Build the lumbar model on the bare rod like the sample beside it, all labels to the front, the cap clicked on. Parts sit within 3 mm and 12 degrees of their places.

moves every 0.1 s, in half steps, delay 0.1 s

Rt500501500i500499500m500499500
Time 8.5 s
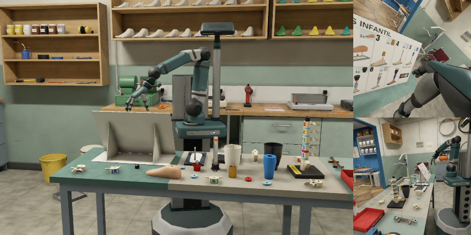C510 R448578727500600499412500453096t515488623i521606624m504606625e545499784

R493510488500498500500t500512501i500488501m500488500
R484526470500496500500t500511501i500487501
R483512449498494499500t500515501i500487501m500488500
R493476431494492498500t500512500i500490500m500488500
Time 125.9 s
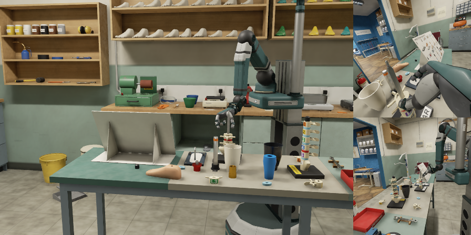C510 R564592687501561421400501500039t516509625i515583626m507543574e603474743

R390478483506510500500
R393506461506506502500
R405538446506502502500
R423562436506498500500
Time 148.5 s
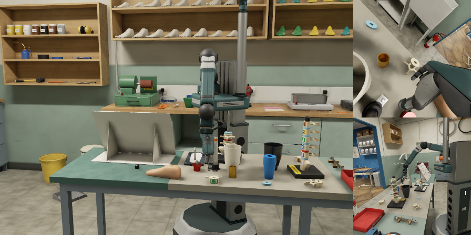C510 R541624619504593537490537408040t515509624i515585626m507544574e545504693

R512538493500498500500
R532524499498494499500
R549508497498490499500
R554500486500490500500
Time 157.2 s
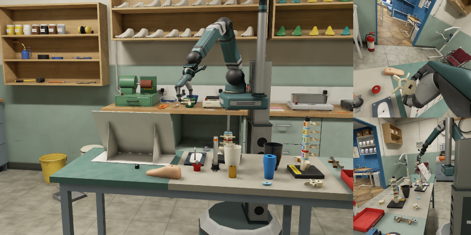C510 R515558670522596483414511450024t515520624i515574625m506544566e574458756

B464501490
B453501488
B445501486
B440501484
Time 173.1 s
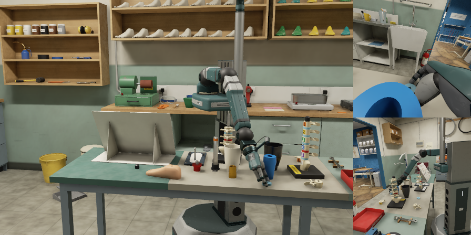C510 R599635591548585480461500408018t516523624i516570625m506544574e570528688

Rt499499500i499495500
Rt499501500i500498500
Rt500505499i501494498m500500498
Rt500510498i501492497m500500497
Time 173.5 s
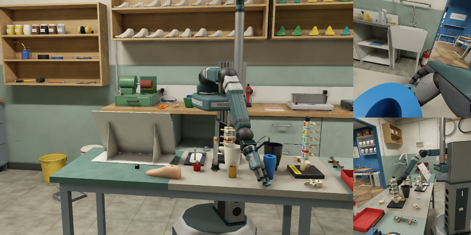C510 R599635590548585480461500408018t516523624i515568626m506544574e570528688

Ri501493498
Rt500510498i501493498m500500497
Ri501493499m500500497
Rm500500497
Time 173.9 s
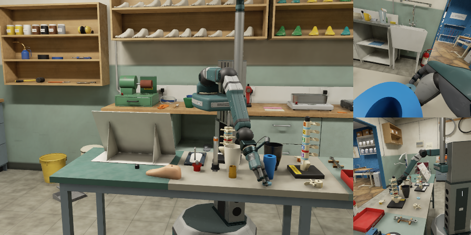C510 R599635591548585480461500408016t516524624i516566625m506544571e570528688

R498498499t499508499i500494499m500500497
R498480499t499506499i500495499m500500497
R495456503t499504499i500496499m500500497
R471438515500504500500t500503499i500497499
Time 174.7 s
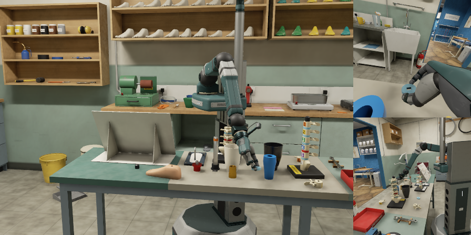C510 R584616598546585476454499411017t515524624i515567625m507544567e563504692

R410438547502514501500m500500502
R409438549502514501500
R409438549502514501500
R409438549500516500500m500500501
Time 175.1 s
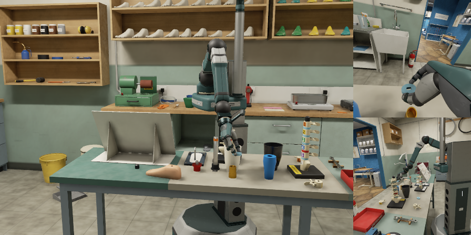C510 R564602609543585471445500417017t515524624i515568625m507544569e554487700

R409438549500516500500
R410438547502516501500m500500501
R408438546502518501500
R407438548500518500500
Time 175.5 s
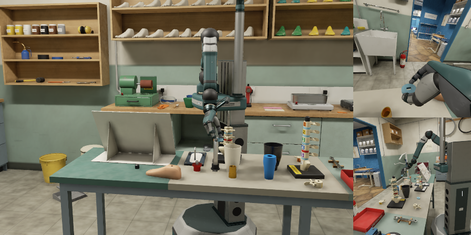C510 R545589619540585466435500424016t515524624i516568625m507544569e546474711

R407438548500518500500t501502500
R407436548502518501500
R407438548502518501500
R407438548500520500500
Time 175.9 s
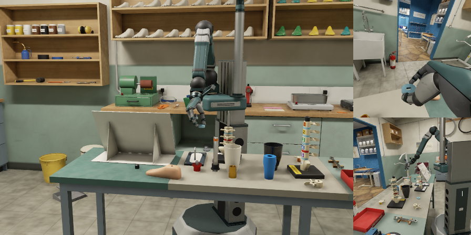C510 R528577628535585461426500433017t516524625i516568625m507544569e542466721

R407438548500520500500
R406444552502520501500
R404452558502522501500
R405460564500524500500
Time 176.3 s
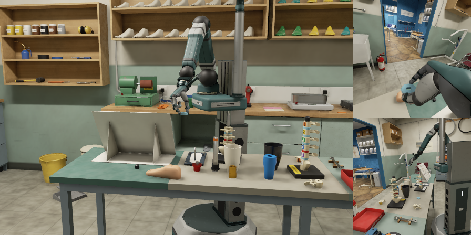C510 R508564638529585457417500445017t516524625i516568625m507544569e538458735

R404472573500524500500
R405484577500524500500
R408494582502524501500
R409498584502526501500
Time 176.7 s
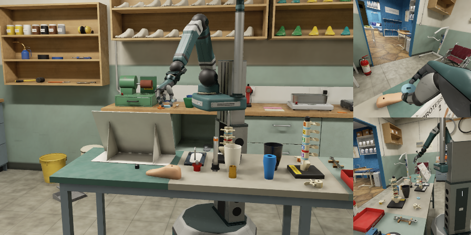C510 R486559656520585452407500463017t516524625i516568625m507544569e536454747

R409500584500526500500
R409502584499526502500
R407502586499526502500
R407500586502526501500
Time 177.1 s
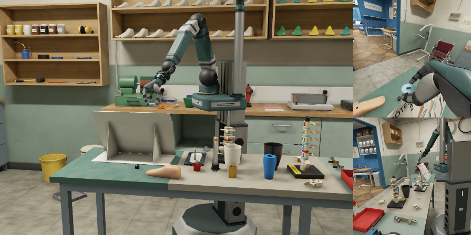C510 R470559671511585449402500479017t516524625i516568625m507544569e534453751

R409500586502526501500
R409500586500526500500
R409500586500526500500
R409500586500526500500
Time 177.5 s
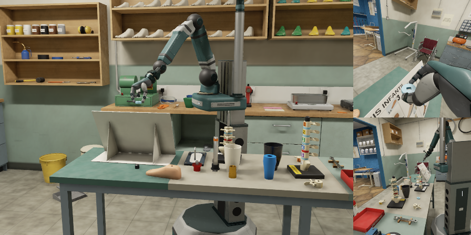C510 R448559691500585448400500501017t516524625i516568625m507544569e529453756

R408502588500526500500
R408500588502524501500
R411500585502522501500
R425502574499520502500
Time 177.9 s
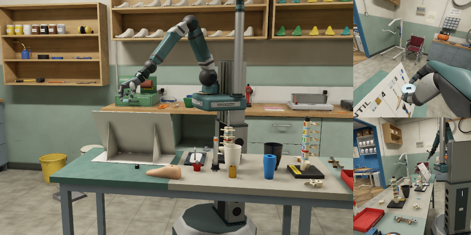C510 R431559706492586449401501517017t516524625i516568625m507544569e524455758

R439502560499516502500
R465500536
R487500515
hold
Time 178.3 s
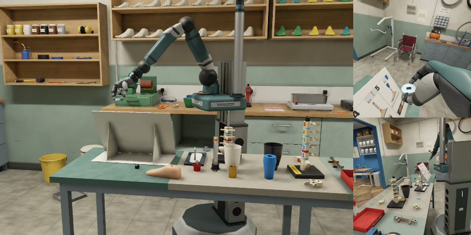C510 R421559716487585450403500526017t516524625i516568625m507544569e518457759

hold
R499500502500500500500
R499500502
R499500502
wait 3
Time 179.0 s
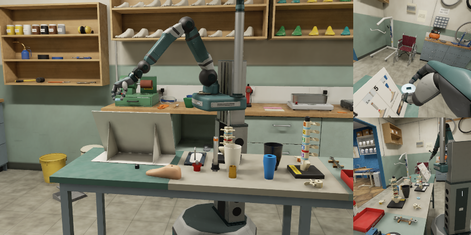C510 R421559716486586450403500526017t516524625i516568625m507544569e518457760

B498500508
B495500522
B491500538
R502498499 B487499551
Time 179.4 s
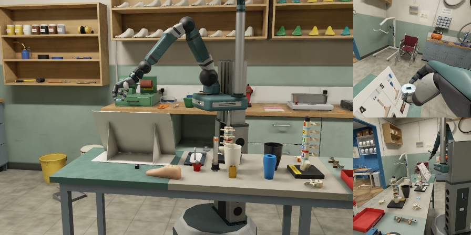C510 R425559710489586449402500522017t516524625i516568625m507544569e519457758

B485499561
B483499568
R500500500 B483499571
B483499570
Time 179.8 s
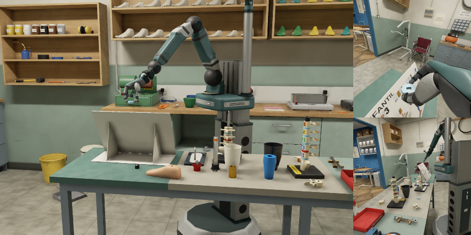C510 R449559684500586448400500500017t516524625i516568625m507544569e532457751

B484499566
B485499558
B488499547
B491500534
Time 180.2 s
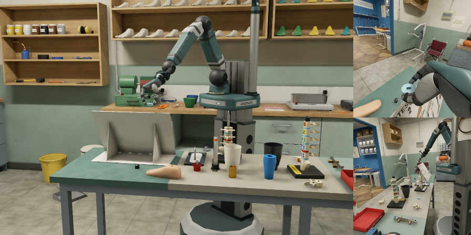C510 R472559668508586449401500484017t516524625i516568625m507544569e541457748

R498500499 B495500519
R498500501 B496500509
R498500501 B489500513
B477499528
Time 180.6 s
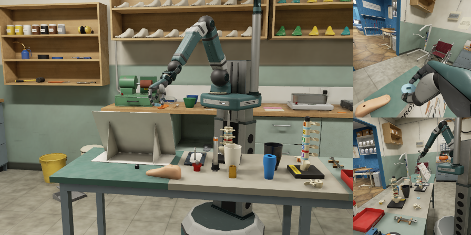C510 R481560663512586450402500478017t516524625i516568625m507544569e547457748

R508496502 B464498545
B454498556
B447497563
R499500502 B444496569
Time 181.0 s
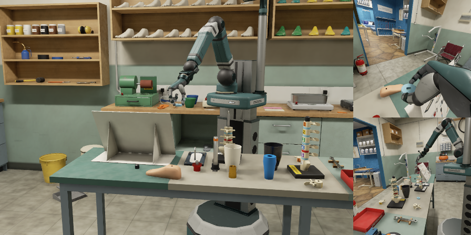C510 R516559662520586452407500462017t516524625i516568625m507544569e567457756

R502498501 B445496569
B449497562
B455497553
R496502499 B465498542
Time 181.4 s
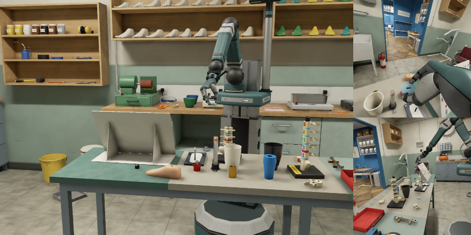C510 R552559668528585456416500446017t516524625i516568625m507544569e584457767

B477499527
R497502497 B490499511
R495502496
R497502497
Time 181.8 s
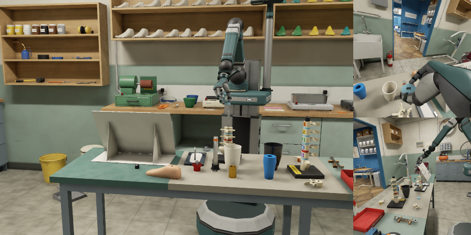C510 R565559672530586458419500441017t516524625i516568625m507544569e592457775

hold
hold
hold
hold
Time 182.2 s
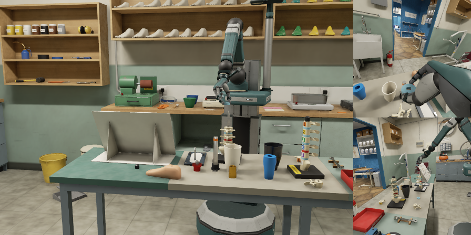C510 R566559672530586458419500441017t516524625i516568625m507544569e592457775

R497510512500502500500 B500500500
R493522523
R492524527500504500500
R493522525
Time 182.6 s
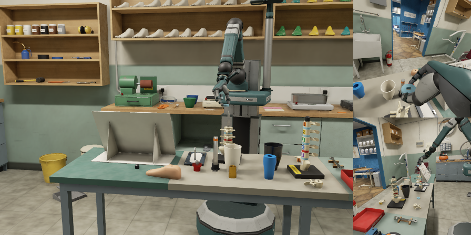C510 R565562675530586458419500442017t516524625i516568625m507544569e592457775

R496514515500502500500
hold
hold
hold
hold
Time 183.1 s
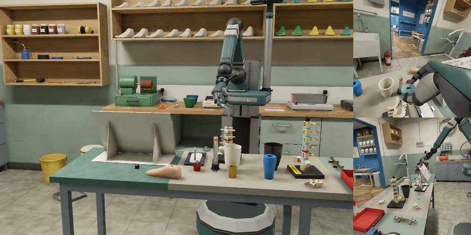C510 R564565677529586457418500443017t516524625i516568625m507544569e592457775

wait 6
R520502504501498498500
R538504507501494498500
R533512507
R520518504500496500500
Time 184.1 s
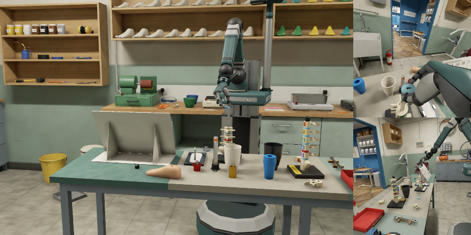C510 R568565678531585458419501441017t516524625i516568625m507544569e593456775

R508522500
R502520499502496501500
R503516497510488509500
R501512496518478516500
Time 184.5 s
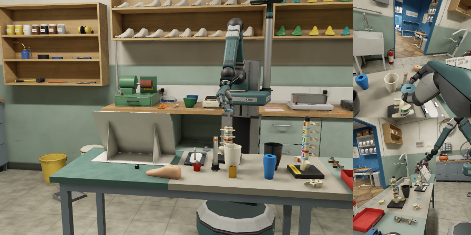C510 R570569679531586459420501439017t516524625i516568625m507544569e593458773

R501516496517482513500
R501524498509490507500
R500536500500498500500
R498550501497504497500
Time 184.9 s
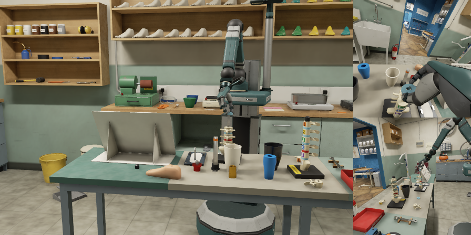C510 R571575678528592472428501430017t516524625i516568625m507544569e591460768

R498560501495506496500
R500564500495506496500
R500550500
R500532500
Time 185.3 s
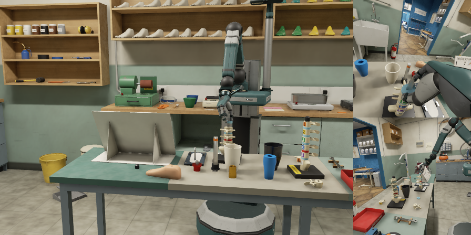C510 R571587678529590469426501433017t516524625i516568625m507544569e588466760

R500514500
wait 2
Ri500499500
Rt500501500
Rt500499500i500501500
R498500499t500496500i500503500
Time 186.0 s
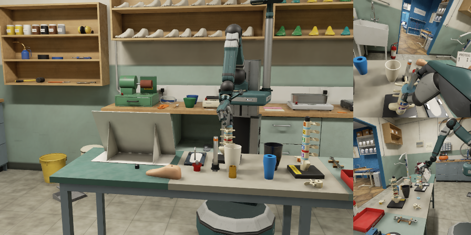C510 R571590678529590468426500433017t516523625i516568626m507544569e588467758

Rt500494500i500505500
Rt500491500i500509500m500500502
Rt500494500m500500503
Rt500497500m500500504
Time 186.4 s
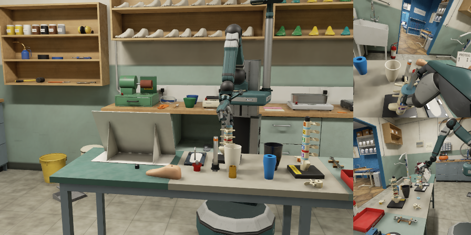C510 R571590678529590468426500433029t515516625i516576626m507544571e588467758

hold
hold
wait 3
R500496500
R499488504
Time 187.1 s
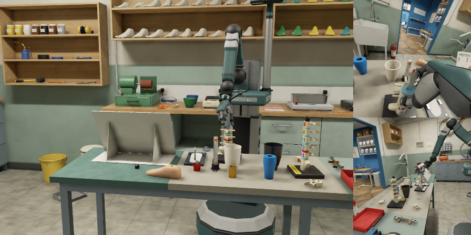C510 R571590678529590468426500433030t515515625i516578626m507544574e588467758

R487476515500504500500
R478462527500506500500
R473442530502508499500
R474424526505508497500
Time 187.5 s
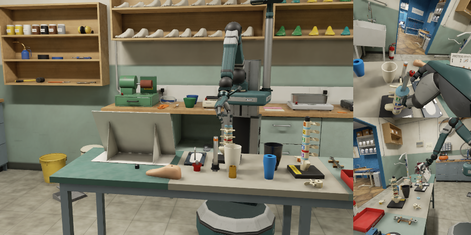C510 R567583682528590467424501435030t515515625i516578626m507544574e588464763

R487406509507504496500
R504402485510500495500
R527434449523498486500
R543476421536500477500
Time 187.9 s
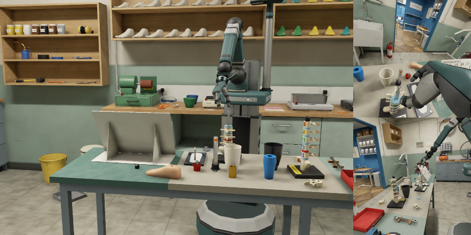C510 R568563680533591476423512438030t515515625i516578626m507544574e593456776

R549520408539508474500
R549548414537518473500
R546554428531532473500
R538548440524542476500
